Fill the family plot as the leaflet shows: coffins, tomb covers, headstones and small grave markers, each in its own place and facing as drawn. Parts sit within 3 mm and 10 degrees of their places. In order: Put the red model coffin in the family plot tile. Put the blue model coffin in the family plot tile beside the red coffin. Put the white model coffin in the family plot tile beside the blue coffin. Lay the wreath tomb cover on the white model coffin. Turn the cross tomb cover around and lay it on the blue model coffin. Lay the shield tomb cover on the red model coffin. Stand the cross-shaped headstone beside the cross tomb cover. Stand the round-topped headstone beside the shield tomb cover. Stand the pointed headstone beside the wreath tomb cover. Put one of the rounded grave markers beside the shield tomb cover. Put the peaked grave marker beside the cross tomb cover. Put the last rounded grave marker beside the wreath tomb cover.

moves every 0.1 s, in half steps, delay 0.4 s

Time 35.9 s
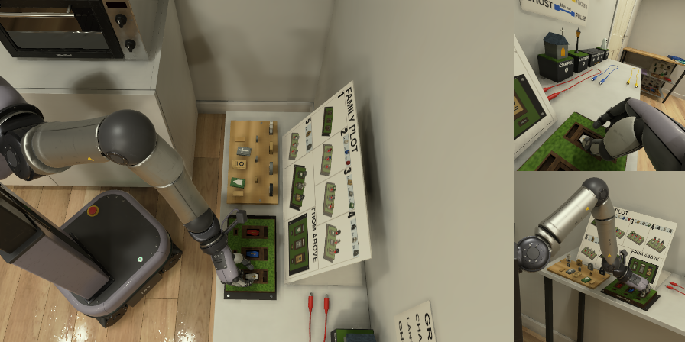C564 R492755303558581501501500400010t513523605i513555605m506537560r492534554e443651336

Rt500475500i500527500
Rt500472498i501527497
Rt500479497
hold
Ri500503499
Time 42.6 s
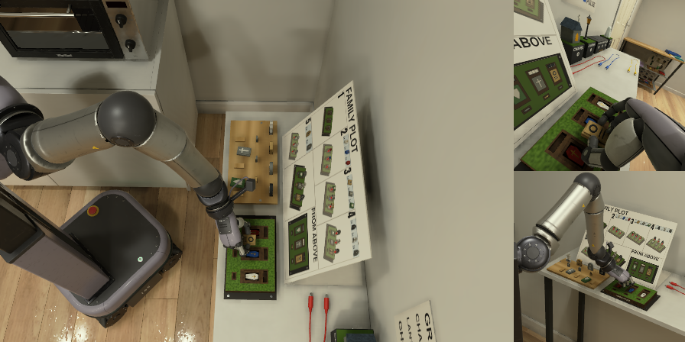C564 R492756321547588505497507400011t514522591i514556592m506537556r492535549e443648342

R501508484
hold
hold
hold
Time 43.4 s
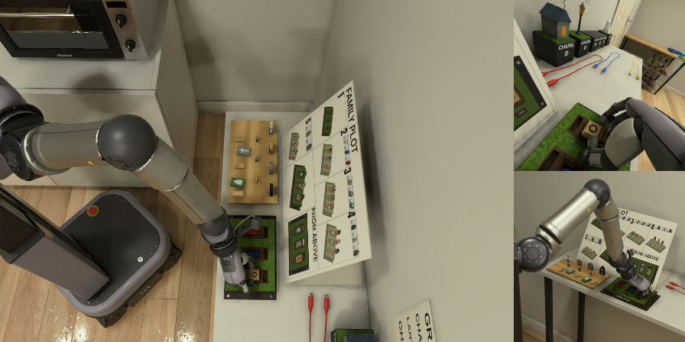C564 R494759303545589507497509400011t514522591i514556592m506537556r492535549e443651335

R503504496493498490500
R498504501487500484500
R497504504484500481500
R497504504485500483500
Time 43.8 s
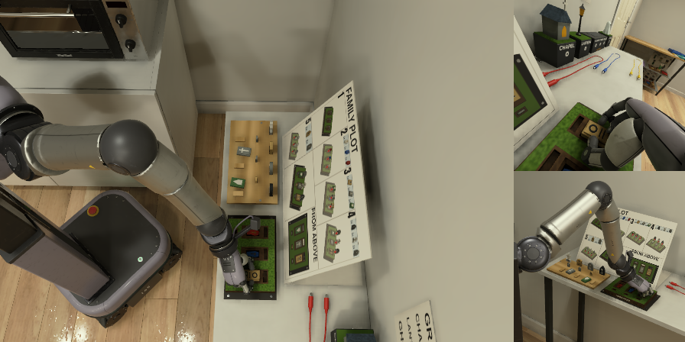C564 R494760303547588506498508400011t514522591i514556592m506537556r492535549e444653333

hold
hold
hold
hold
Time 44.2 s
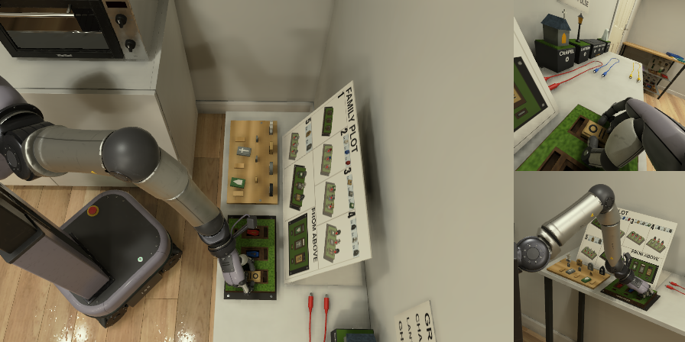C564 R495761303553585501498502400011t514522591i514556591m506537556r492535549e444655331

hold
R498498501501500497500t500502499i500497499r500500501
R498498501500500496500t500501500i500499500
Rt500499500i500501500r500500499
Rt500497500i500502500r500500499
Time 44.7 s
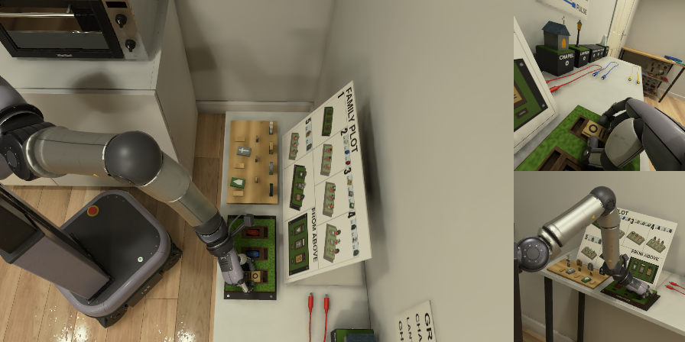C564 R494761303556583498498499400011t514522590i514556591m506537556r492535549e445657330

Ri500503500
R496496502m500500502r500499502
R493488504m500500504r500499504
R487480509501498502500t499496500i499504500m500500505r500499505
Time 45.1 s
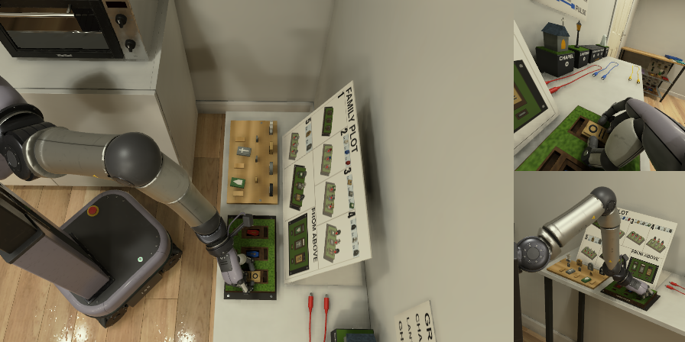C564 R494761303558582498498499400012t514522591i514556592m506537556r492535549e445657329

R484476517501490497500t499494500i499507500r500499504
R484476530500482491500m500500503r500500503e490480507
R483480547502472481500r500500502e496488504
R487484563501464475500e499498498
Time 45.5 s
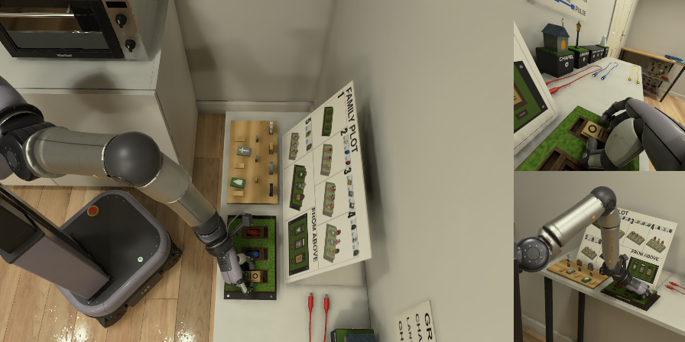C564 R494761303558582498498499400016t514519591i514559592m506537559r492534551e445657329

R488486578504458473500e504504504
R491490588508456471500e506510504
R491492592509454473500
R492494596510452475500
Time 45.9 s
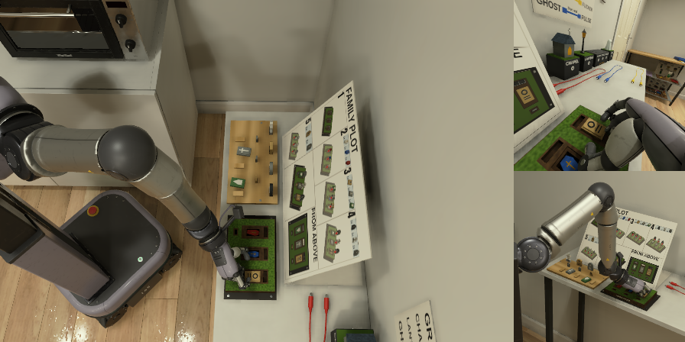C564 R492757308562579504508499400025t513513591i513566592m506537562r492534555e443653331

R492496598510452479500
R492496600509450482500
R493496602509448487500
R495496606506448490500
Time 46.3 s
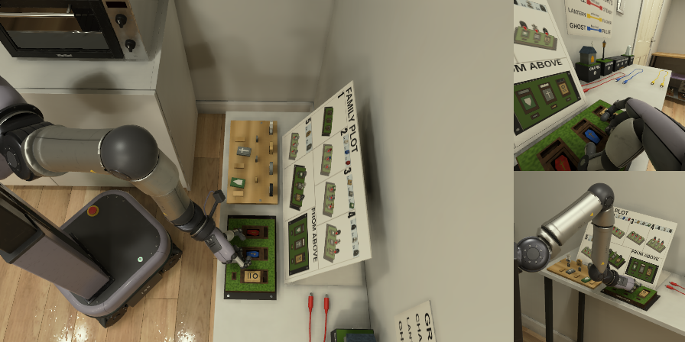C564 R491756321569569521530499405025t513513591i513566592m506537562r492534555e444654331

R493498606504446496500
R494498608500446500500
R495498606496446504500
R497498605490448507500
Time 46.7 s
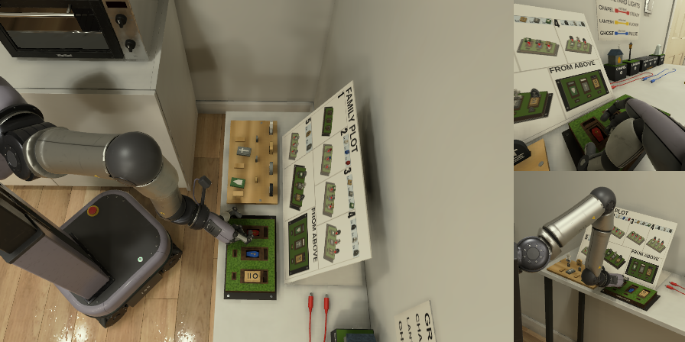C564 R490755337567561542554499416025t513513591i513566592m506537562r492534555e445657330

R496498603485450510500
R495498601481450512500
R496500598479452513500
R496500594475454513500
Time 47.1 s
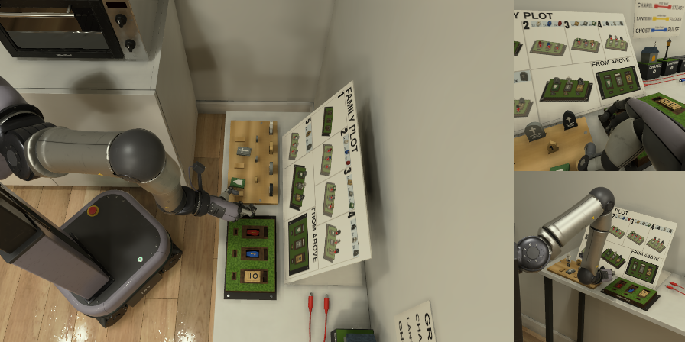C564 R489755354552561559575499434025t513513591i513566592m506537562r492534555e446658332

R497502591472456512500
R498502589470456511500
R496504581471458510500
R496506572472462507500
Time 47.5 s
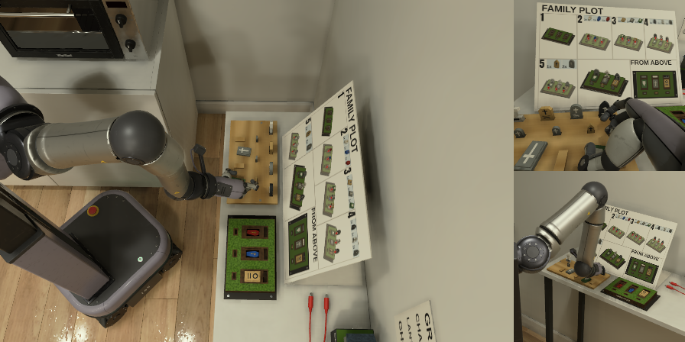C564 R488755369532570564590499456025t513513591i513566592m506537562r492534555e446655339

R497510555478470505500
R499514543483478502500
hold
R500506513494494501500
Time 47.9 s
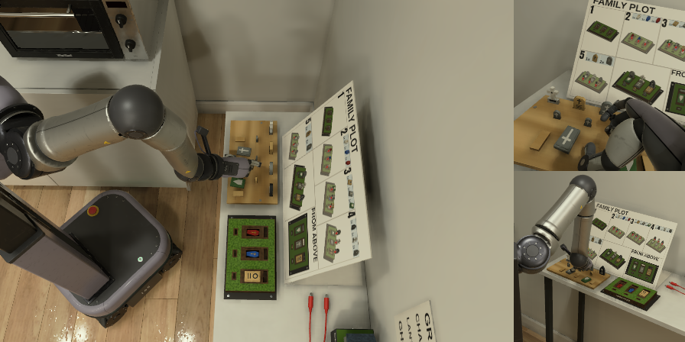C564 R488756382514580558597499478025t513513591i513566592m506537562r492534555e445651349

R498502505
hold
hold
hold
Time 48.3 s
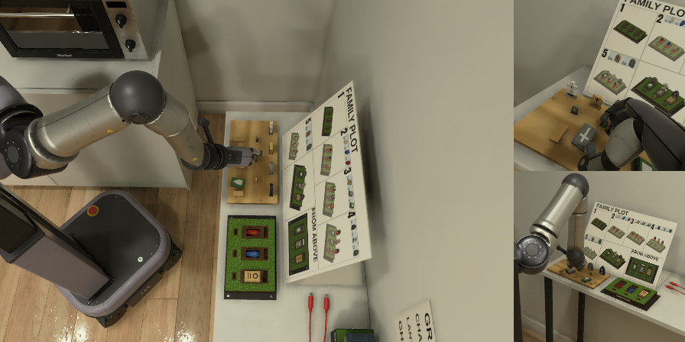C564 R487758388506585552599499489025t513513591i513566592m506537562r492534555e445651356

R499510507503500501500
R500520513505500502500
R499526516
R499526516
R497520513
